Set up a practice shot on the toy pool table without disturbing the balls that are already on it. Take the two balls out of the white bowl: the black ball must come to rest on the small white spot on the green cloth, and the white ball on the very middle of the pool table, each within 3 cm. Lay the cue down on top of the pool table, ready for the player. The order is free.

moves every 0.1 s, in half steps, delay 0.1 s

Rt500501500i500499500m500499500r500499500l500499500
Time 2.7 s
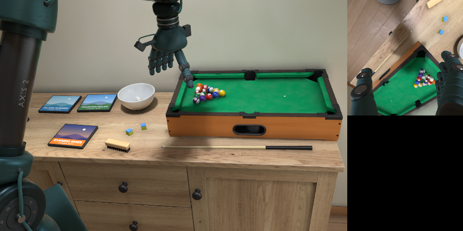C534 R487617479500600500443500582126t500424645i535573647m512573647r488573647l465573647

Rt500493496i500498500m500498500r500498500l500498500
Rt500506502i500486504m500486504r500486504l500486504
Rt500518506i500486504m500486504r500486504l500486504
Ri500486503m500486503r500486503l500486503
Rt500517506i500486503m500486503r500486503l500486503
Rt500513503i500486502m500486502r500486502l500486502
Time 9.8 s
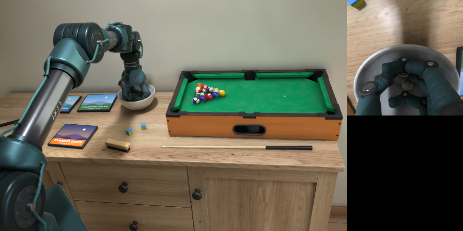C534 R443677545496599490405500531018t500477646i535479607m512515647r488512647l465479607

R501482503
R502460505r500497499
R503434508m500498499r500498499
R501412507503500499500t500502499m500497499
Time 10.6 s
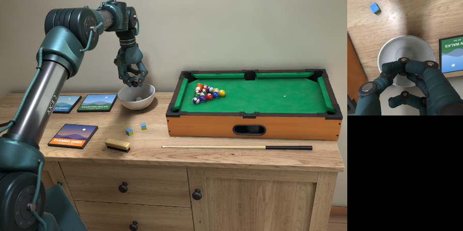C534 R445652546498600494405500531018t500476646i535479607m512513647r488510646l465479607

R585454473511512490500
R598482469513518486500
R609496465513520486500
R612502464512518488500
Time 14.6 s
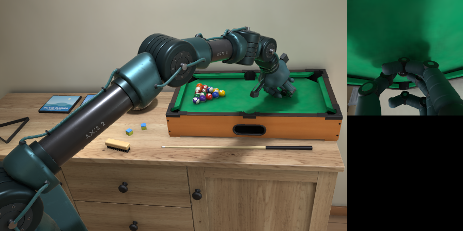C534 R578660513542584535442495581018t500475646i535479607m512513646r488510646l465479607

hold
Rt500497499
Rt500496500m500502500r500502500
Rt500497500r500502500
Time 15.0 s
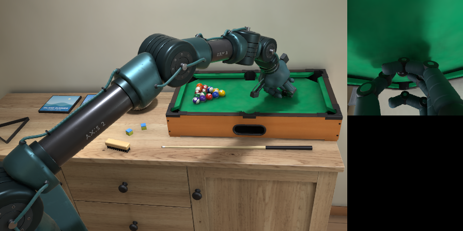C534 R578661513542584535442495581022t500472646i535479607m512514646r488512646l465479607

Rt500498500m500502500
Rm500502500r500502500
Rr500502500
Rm500502500
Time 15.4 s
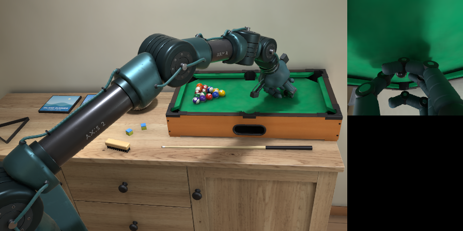C534 R578661513542584535442495581026t500470646i535479607m512514645r488514646l465479607

Rm500503500r500502500
Rr500502500
Rm500503500
Rm500504501r500502500
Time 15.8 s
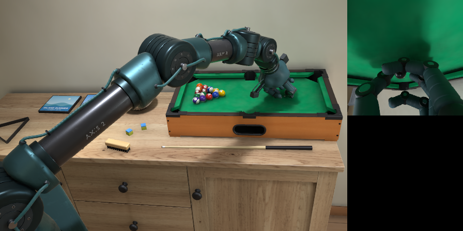C534 R578661513542584535442495581028t500470646i535479607m512516645r488516646l465479607

Rm500505502r500502500
Rm500505501r500503500
R500494500m500505501
R500484500m500505501r500503500
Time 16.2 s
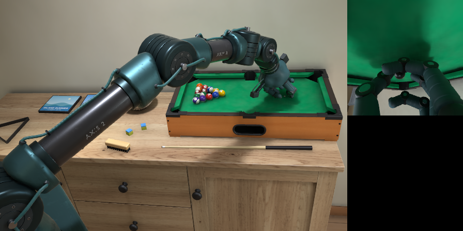C534 R578661513542584535442495581031t500470646i535479607m512520646r488519646l465479607

R500462500t500501500m500505501r500503500
R498438499t500502499m500503500r500503500
R485424504m500501500r500504500
R454430514497498501500t500502499
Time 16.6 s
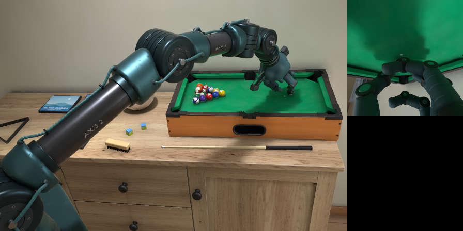C534 R577652513542584535442495581035t500471646i535479607m512525647r488522646l465479607

R421450523495494502500t500502499
R400476531489490504500
R393496530486490507500
R390506533485488508500
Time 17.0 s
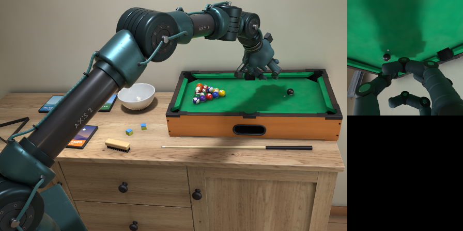C534 R562644518539586533438498579034t500473645i535479607m512525647r488525646l465479607

R388504532488490507500
R388506532488490507500
R388506532489490506500
R388506532489488506500
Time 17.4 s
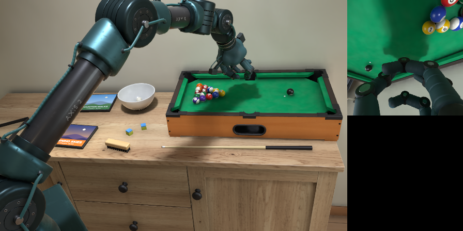C534 R540645524533590528433501574034t500473645i535479607m512525647r488525646l465479607

R388506532489488508500
R390506533489490508500
R390506533489490508500
R390506533490490507500
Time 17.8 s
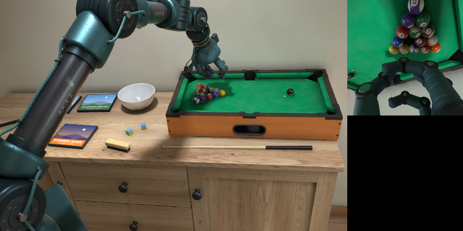C534 R518646530527593524428503569034t500473645i535479607m512525647r488525646l465479607

R390504533490490507500
R388506532489488508500
R387506534489488508500
R390506533489488508500
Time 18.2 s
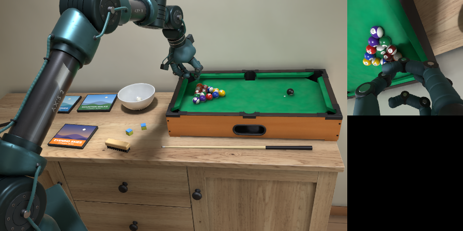C534 R496647536521596520422504563034t500473645i535479607m512525647r488525646l465479607

R387506534491488509500
R391506531491490509500
R388506532491490509500
R387506534492488507500
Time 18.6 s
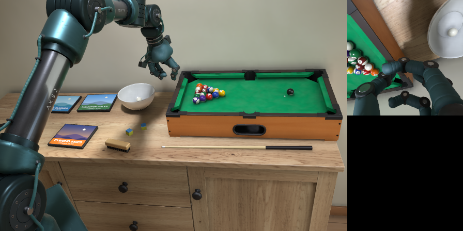C534 R474648542514598515418503557034t500473645i535479607m512525647r488525646l465479607

R393506532492488507500
R395506531492488507500
R409506526492490507500
R429504520495494506500
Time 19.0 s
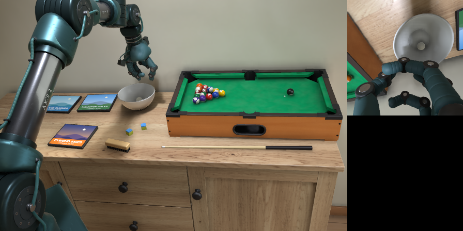C534 R453649548509599510413502550034t500473645i535479607m512525647r488525646l465479607

R457502513497496505500
R479502508
R495500502
hold
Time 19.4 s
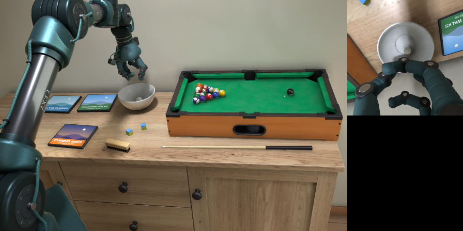C534 R445650550506599509412501548034t500473645i535479607m512525647r488525646l465479607

hold
hold
hold
R500506500500494500500
R500514500499488502500
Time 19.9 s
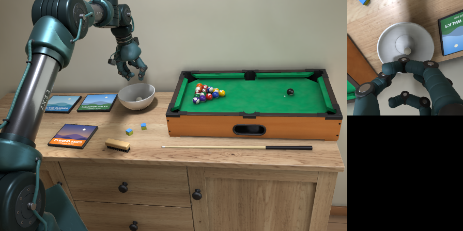C534 R445650550506599509412501548034t500473645i535479607m512525647r488525646l465479607

R500526500501480503500
R502536501503472504500
R500542500504466506500
R500548500504464506500
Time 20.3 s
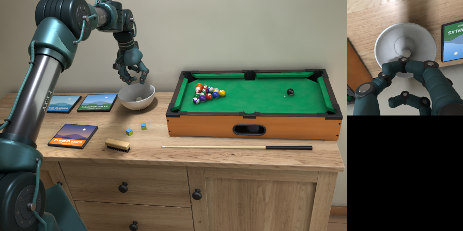C534 R445655550502599510406499534034t500473645i535479607m512525647r488525646l465479607

R501560503503470504500
R499570506503478504500
R498570508
R498562508500496500500
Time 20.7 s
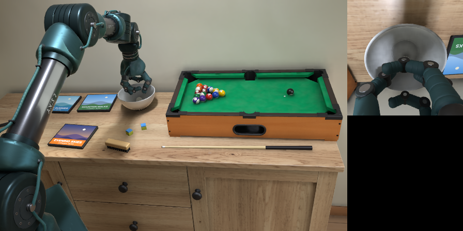C534 R445667551497599512401495516034t500473645i535479607m512525647r488525646l465479607

R497548505
R498536504
R499518502
hold
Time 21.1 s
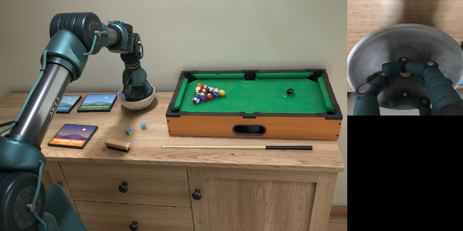C534 R444676552498599511401496515033t500474644i535479607m512525647r488525646l465479607

hold
Rm500498501r500498501
Rt500504501
Rt500502502
Rm500497500r500498501
R500502500m500496500r500498501
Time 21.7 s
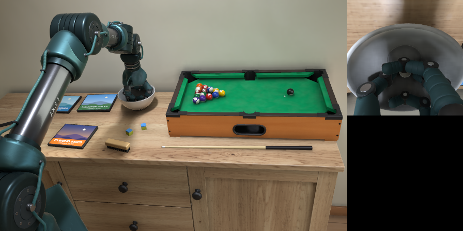C534 R444676552498599512401496515030t500475645i535479607m512524648r488523647l465479607

hold
Rt500501501m500496500r500497500
Rm500496499
Rt500501501m500496499r500498500
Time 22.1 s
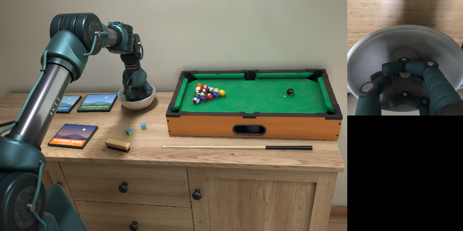C534 R444676552498599512401496515025t500477646i535479607m512520648r488520648l465479607

Rt500501501m500496499
Rm500496500r500499500
Rt500501501m500497500
Rt500502500m500496499
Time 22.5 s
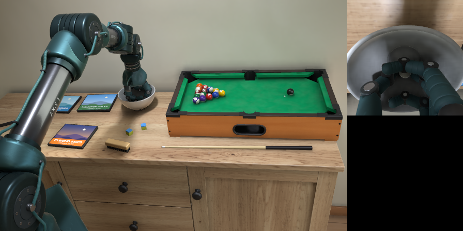C534 R444677552498599512401496515021t500478647i535479607m512515647r488519648l465479607

Rm500495499
Rt500502500
R500494500
R501480498m500497499
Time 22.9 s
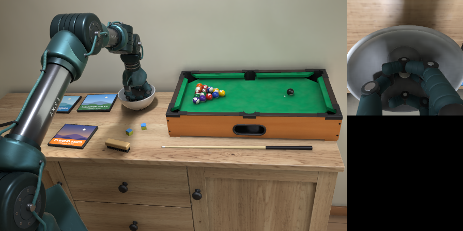C534 R444677552498599512401496515020t500478647i535479607m512513647r488518648l465479607

R503458495
R503434493
R502412492
R501392494
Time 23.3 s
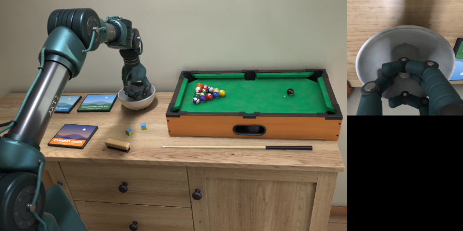C534 R445670551498599512401496515020t500478648i535479607m512513647r488518648l465479607

R512392493
R532398488
R558422481500508500500
R576454474503522499500
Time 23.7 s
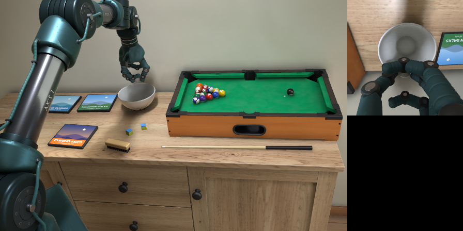C534 R447649550498599512401496515020t500478648i535479607m512513647r488518648l465479607

R590484469504532497500
R602496466502536496500
R607502464502534496500
R610502463504532497500
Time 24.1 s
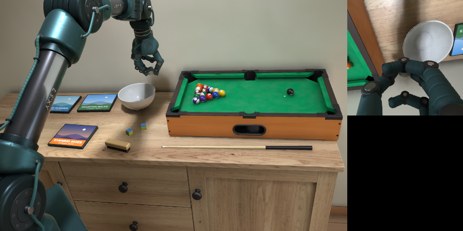C534 R464643544501599514405497533020t500478648i535479607m512513647r488518648l465479607

R610502463504530497500
R613504462504530497500
R611504461504530497500
R611502461505530498500
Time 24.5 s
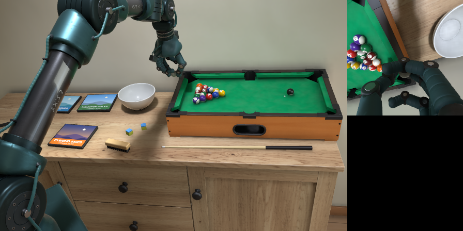C534 R486644537506599515414497552020t500478648i535479607m512513647r488518648l465479607

R607502464506530496500
R609504465506530496500
R610504463505530498500
R611504461505530498500
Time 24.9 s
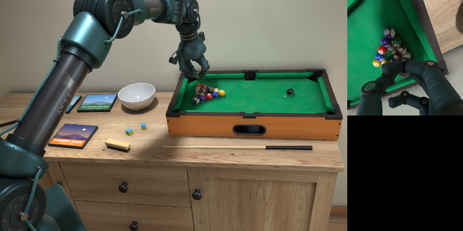C534 R507644530511598517427496568020t500478648i535479607m512513647r488518648l465479607

R611502461507530499500
R610502463508530497500
R608502462508530497500
R602502466508528497500
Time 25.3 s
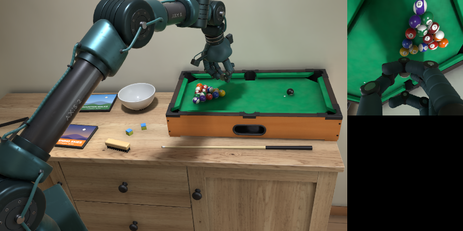C534 R529645522515597519442493581020t500478648i535479607m512513647r488518648l465479607

R589504471507524499500
R565502479504518500500
R539500487503510499500
hold
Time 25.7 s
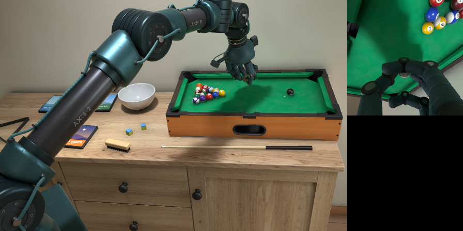C534 R547645516519596520456490589020t500478648i535479607m512513647r488518648l465479607

R505500498501502498500
hold
hold
R499512502
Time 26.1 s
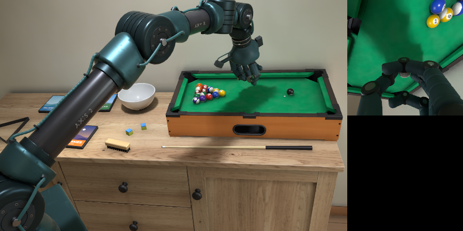C534 R549645516520596520458490590020t500478648i535479607m512513647r488518648l465479607

R499528506
R498548508499500502500
R500558509
R501554507499498502500
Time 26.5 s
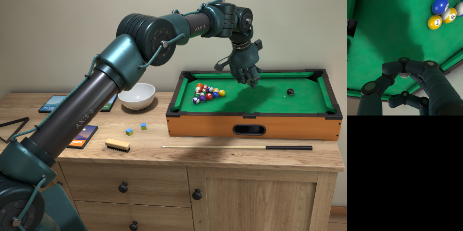C534 R549650517520596520458490590020t500478648i535479607m512513647r488518648l465479607

R499540506499498502500
R498530504
R499524502
hold
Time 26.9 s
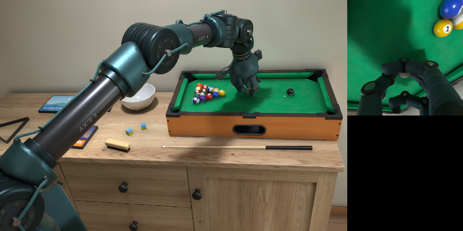C534 R549659518518596519458490590020t500478648i535479607m512513647r488518648l465479607

hold
R500502500
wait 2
Rt500497499m500502500r500502500
hold
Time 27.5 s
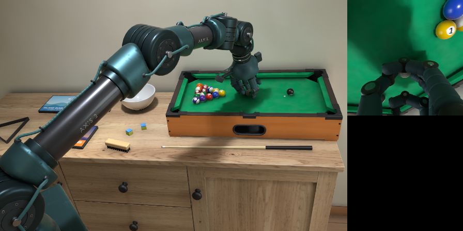C534 R549660518518596519457490590020t500478648i535479607m512513647r488518648l465479607

Rm500502500
Rt500497499m500502500r500502500
Rt500496500
Rt500495500m500502500r500502500
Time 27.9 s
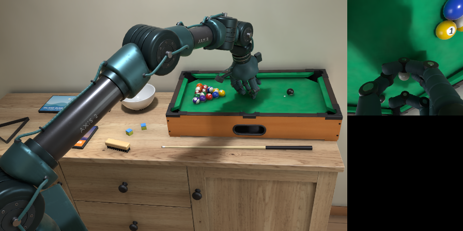C534 R549660518518596519457490590024t500476646i535479607m512516647r488521648l465479607

Rt500493501m500502500
Rt500492501m500502500r500502500
Rt500491501m500503500r500502499
Rt500491501r500502499
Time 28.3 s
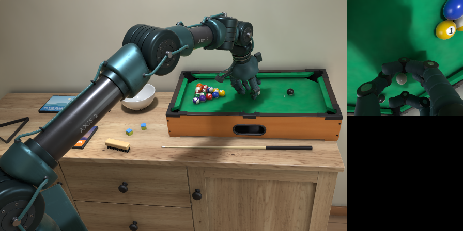C534 R549660518518596520457490590031t500471647i535479607m512518647r488522648l465479607

Rt500491501m500503500r500502499
Rt500492501m500503500
Rm500503500
Rt500496500
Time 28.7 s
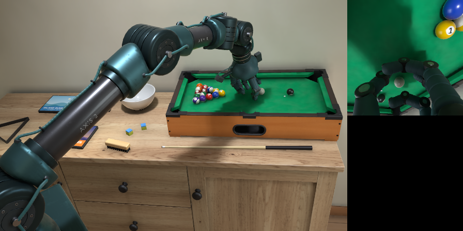C534 R549660518518596519457490590039t500465647i535479607m512521647r488524647l465479607

R501498498t500500499
R501484498t500503499
R501458498t500506499
R499430497501500498500t500506499m500501500
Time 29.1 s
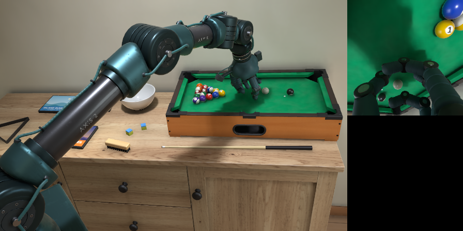C534 R549658518518596519458490590040t500465647i535479607m512523647r488525647l465479607

R498422486503506499500t500506499
R495436464504516502500t500505498
R496460452506530507500
R496480461507548512500
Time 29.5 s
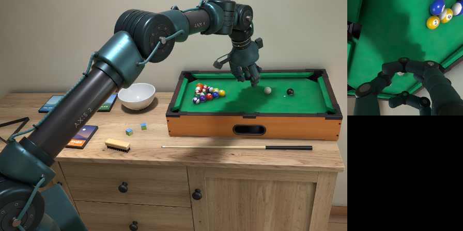C534 R548645513519596520464488592035t500471646i535479607m512524647r488525647l465479607

R498494475508562515500m500501499
R497502483508566517500
R498502477508566517500
R496502470508566517500
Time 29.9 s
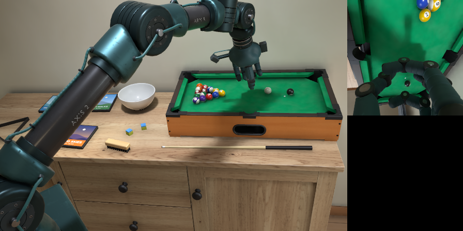C534 R548644508517597518505481598033t500473645i535479607m512524646r488525647l465479607

R496502465508568515500
R496504461507568514500
R495504458507568514500
R495504458507568514500
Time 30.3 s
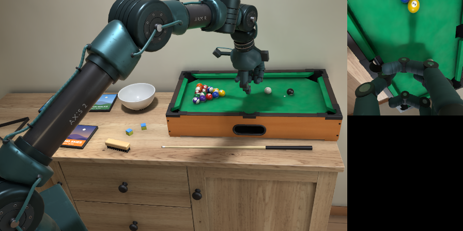C534 R547644501515598515550479584033t500473645i535479607m512525646r488525647l465479607

R493504457507568514500
R495502458505568513500
R496504456505568513500
R495504458503568512500
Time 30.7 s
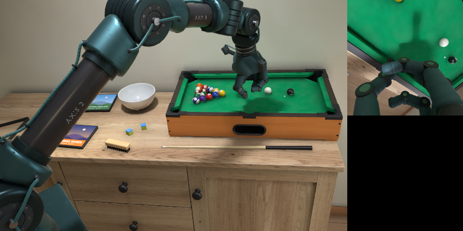C534 R546645492512598513584482552033t500473645i535479607m512525646r488525647l465479607

R495504458503570512500
R495504458503568512500
R496504456504568511500
R495504458502568510500
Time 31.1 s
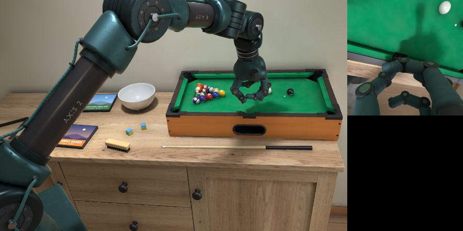C534 R545646484510599510599489508033t500473645i535479607m512525646r488525647l465479607

R495504458502570510500
R495504458502570510500
R495504458500570509500
R495504458500570509500
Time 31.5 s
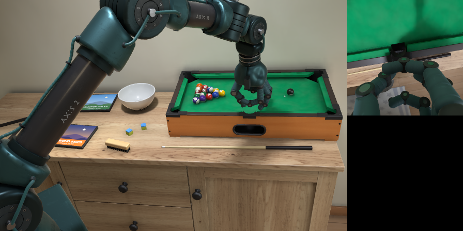C534 R544647476508599508592496462033t500473645i535479607m512525646r488525647l465479607

R493504457500570509500
R493504457500568509500
R495504458498568508500
R495504458499570506500
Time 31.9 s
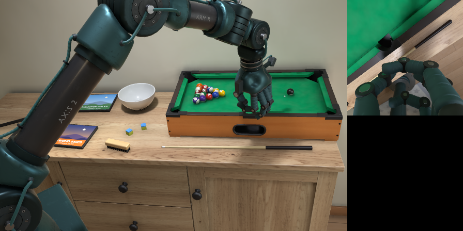C534 R543647467505600505565501424033t500473645i535479607m512525646r488525647l465479607

R495504458497570505500
R496504456497570505500
R497504459497568505500
R494502460497566505500
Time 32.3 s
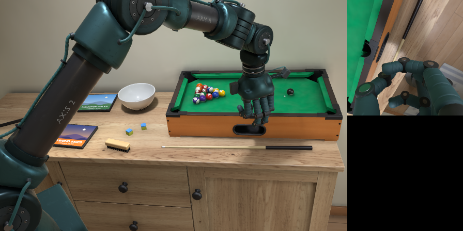C534 R542648459503600502523502403033t500473645i535479607m512525646r488525647l465479607

R496504465497558505500
R497502472496542503500
R499502484497528501500
R498500495
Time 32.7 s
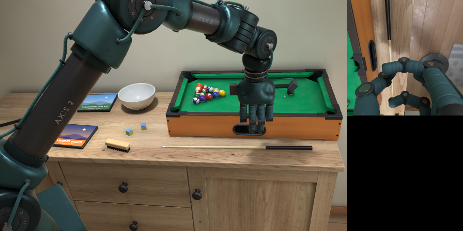C534 R541649452500600500487500401033t500473645i535479607m512525646r488525647l465479607

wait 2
R500500500
hold
Rt500494502i500507514m500506502r500506502l500507514
Rt500479505i500535537m500521505r500520504l500535537
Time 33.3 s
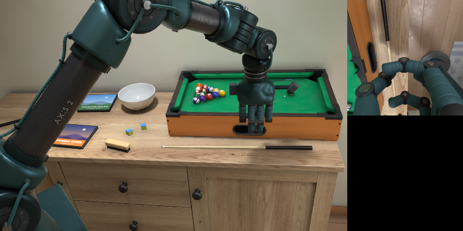C534 R541649452500600500484500401034t500473645i535479607m512525646r488525647l465479607

Rt500464503i500591537m500533503r500537502l500591537
Rt500459499i500612508m500541498r500540498l500612508
Rt500468497i500589486m500530496r500527497l500589486
Rm500518496r500516496
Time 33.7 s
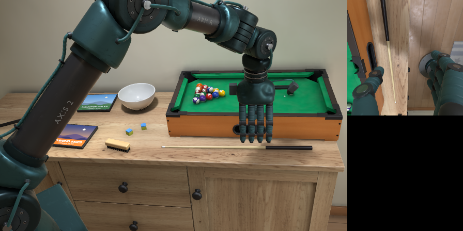C534 R541649452500600500484500401104t500441649i535574646m512563650r488563649l465574646

Rt500488497r500507498
Rt500491497i500505496l500505496
R500502500t500496498m500499500r500499500
R499514502t500502499m500495500r500495500
